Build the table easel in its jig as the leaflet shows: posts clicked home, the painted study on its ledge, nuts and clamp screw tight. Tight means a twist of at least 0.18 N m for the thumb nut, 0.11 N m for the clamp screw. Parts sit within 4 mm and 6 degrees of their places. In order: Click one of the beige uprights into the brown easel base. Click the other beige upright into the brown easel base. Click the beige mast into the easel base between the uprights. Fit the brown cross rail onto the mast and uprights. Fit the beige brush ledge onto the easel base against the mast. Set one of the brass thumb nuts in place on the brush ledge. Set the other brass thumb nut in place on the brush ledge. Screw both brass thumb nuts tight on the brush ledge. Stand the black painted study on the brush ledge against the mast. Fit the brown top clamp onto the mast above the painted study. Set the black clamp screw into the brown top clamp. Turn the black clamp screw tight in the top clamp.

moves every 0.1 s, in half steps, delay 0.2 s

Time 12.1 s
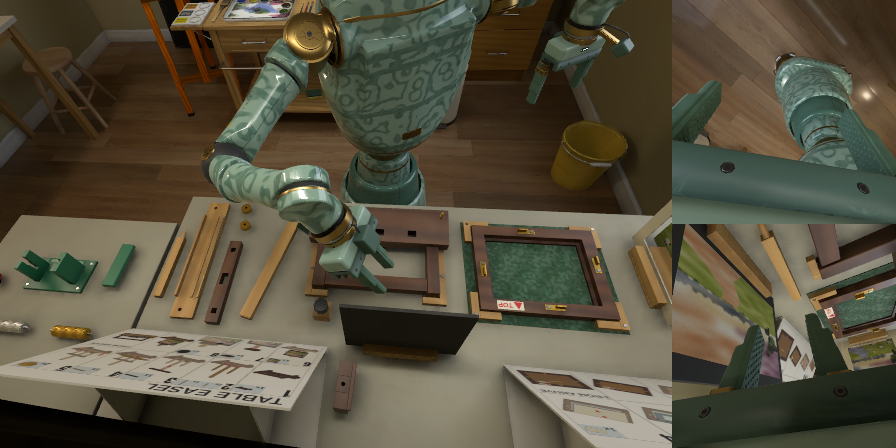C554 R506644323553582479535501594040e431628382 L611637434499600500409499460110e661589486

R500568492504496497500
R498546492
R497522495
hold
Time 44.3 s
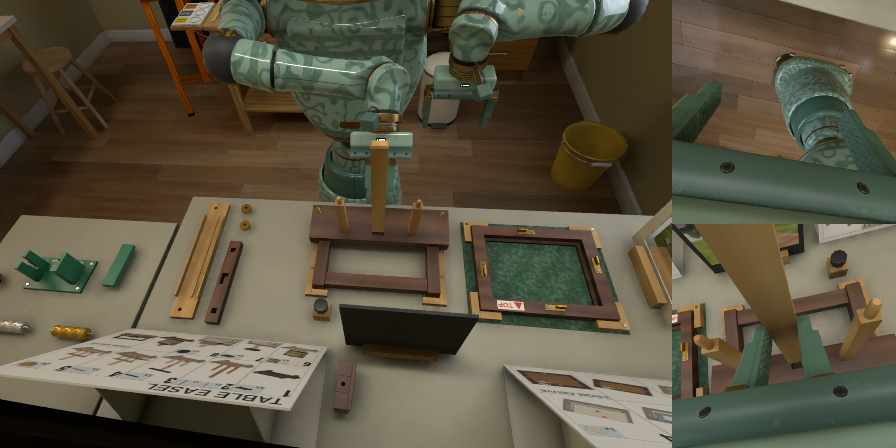C554 R505637359492571430401500512025e440588411 L551637411499600500401499511110e620589432

R498502502
R499506504
R501508504
R501510504
R501510504
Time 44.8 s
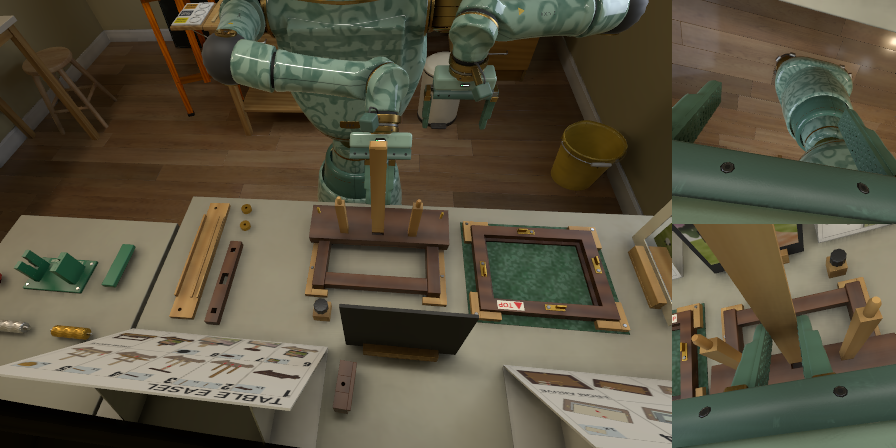C554 R505637359492571430401500512025e440588411 L551637411499600500401499511110e620589432

R499510506
R499510506500502502500
R499510504
R501508504
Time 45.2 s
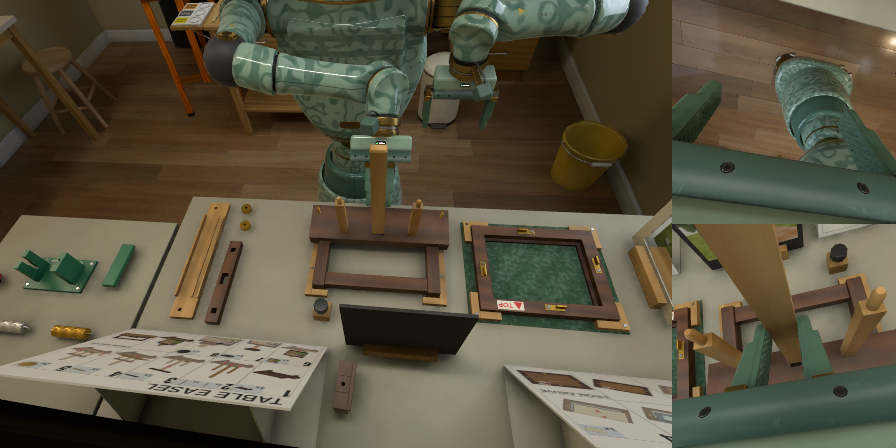C554 R505640360492571430401500512025e440590411 L551637411499600500401499511110e620589432

R501508504
R501510504
R501510504
R501510504
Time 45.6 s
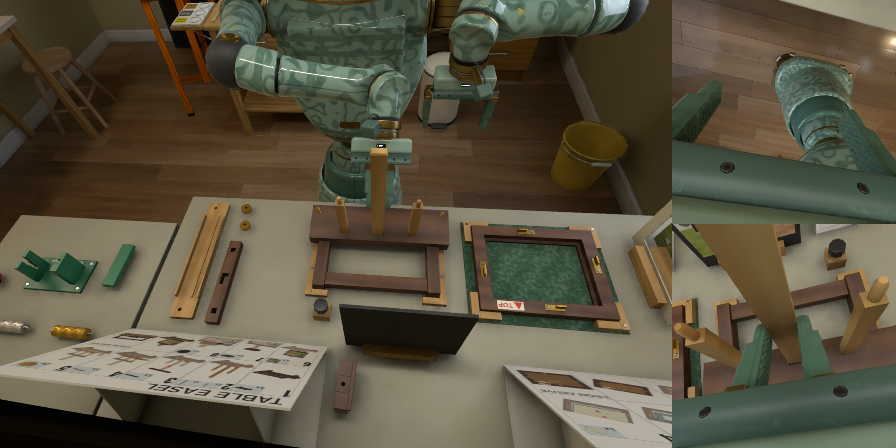C554 R505642360490571431401499513025e441590411 L551637411499600500401499511110e620589432

R501510504
R499508504
R498504502
hold
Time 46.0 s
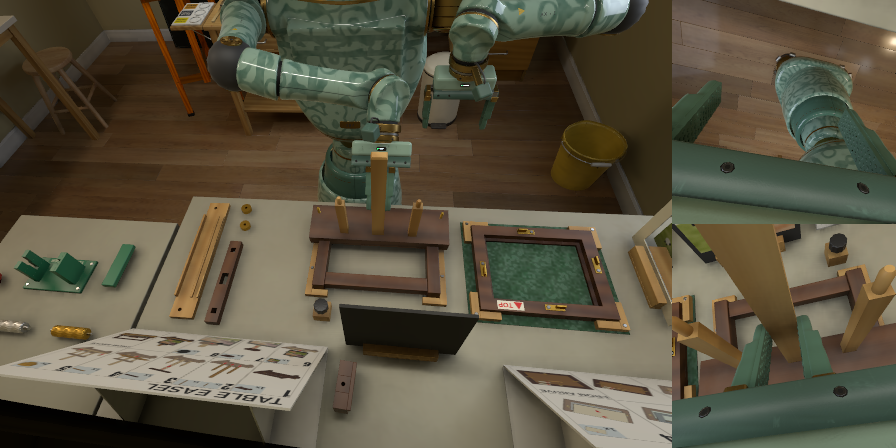C554 R506644361490571431401499513025e441592411 L551637411499600500401499511110e620589432

hold
hold
R501508504
R501518506
R501524506
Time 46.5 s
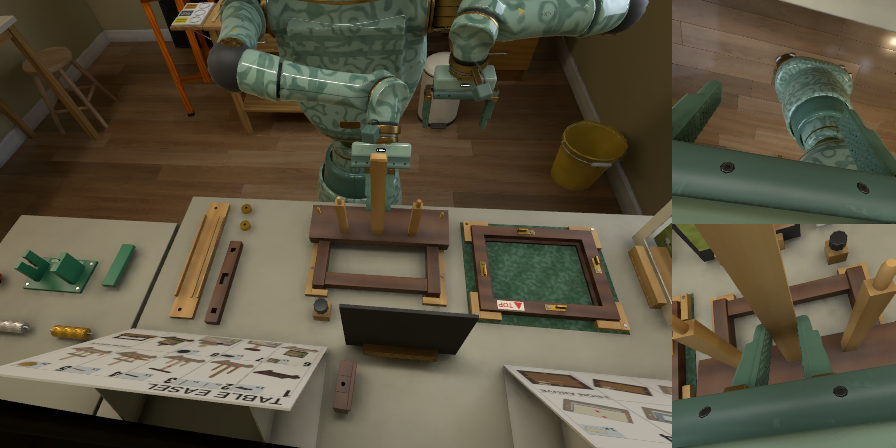C554 R505645361490571431401499513025e441592411 L551637411499600500401499511110e620589432

R501520504
R499518504
R499518504504500499500
hold
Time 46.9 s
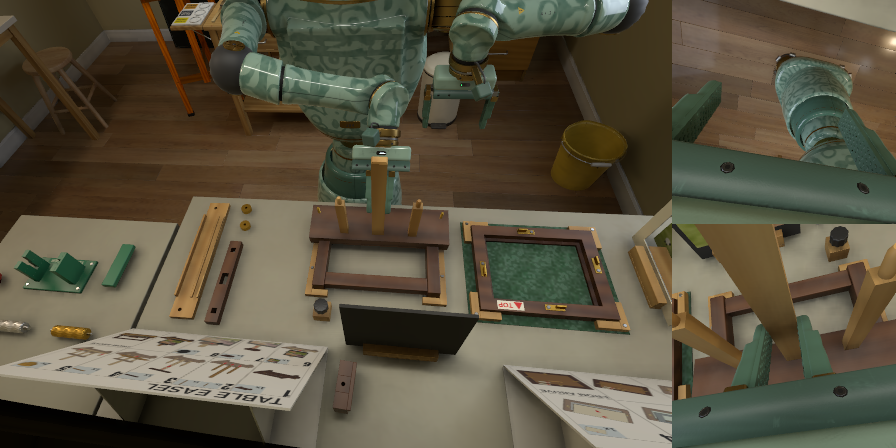C554 R506648362490570429401499513025e442594411 L551637412499600500401499511110e620589432

hold
R501512504
R501506504
R500500502
R498496502
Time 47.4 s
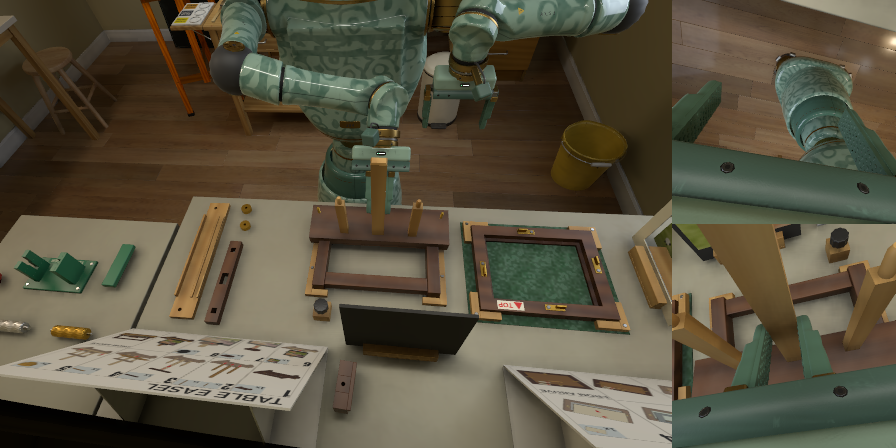C554 R506648361490570429401500513025e442594411 L551637412499600500401499511110e620589432

R498494502
hold
hold
R500496502500500500517
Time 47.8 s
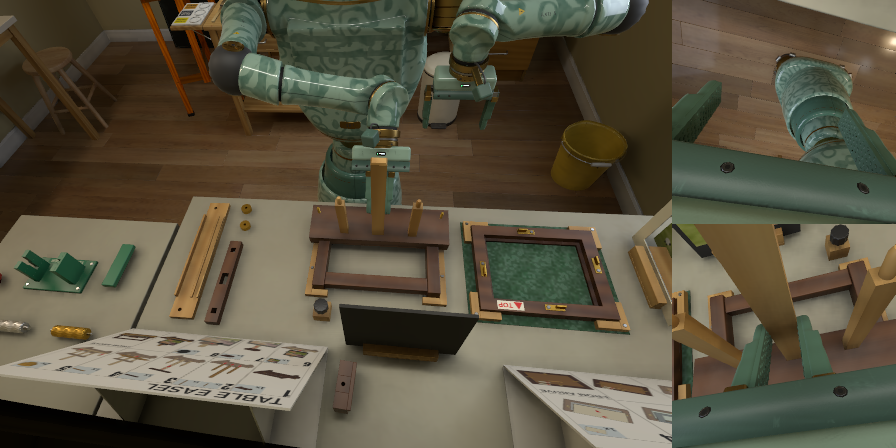C554 R506648361491571431401500513025e441594411 L551637411499600500401499511110e620589432

R500498502
hold
hold
hold
hold
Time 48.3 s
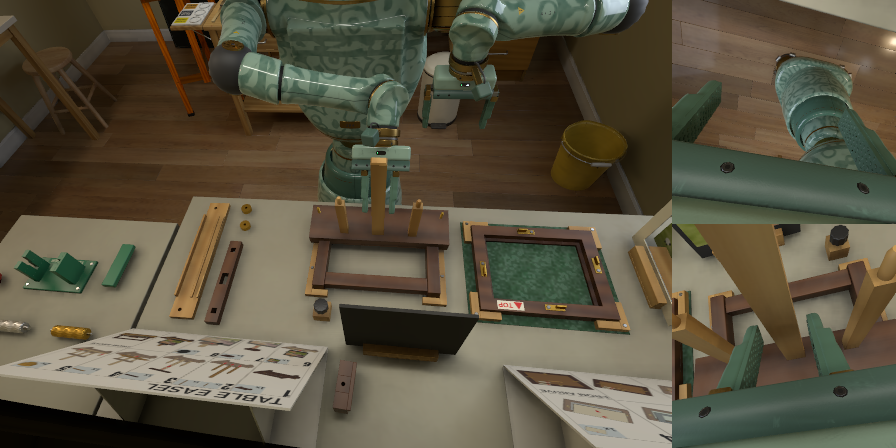C554 R506647362491571431401500513042e442593411 L551637412499600500401499511110e620589432

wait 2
R500492508
R500482518
R496468533
R487460546500500500508
R458468547504498499500
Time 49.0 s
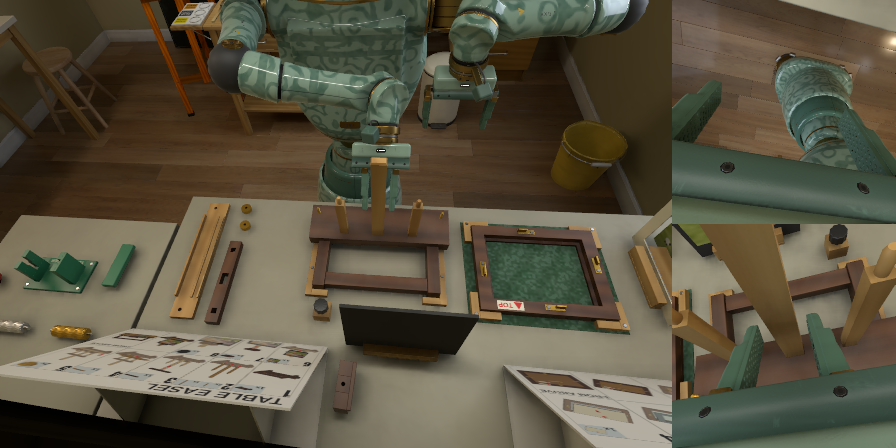C554 R506646363491572431401500513042e441592411 L551637411499600500401499511110e620589432

R428482539505498497500
R403502524505498497500
R390518510506498499500
R386530500508500500500
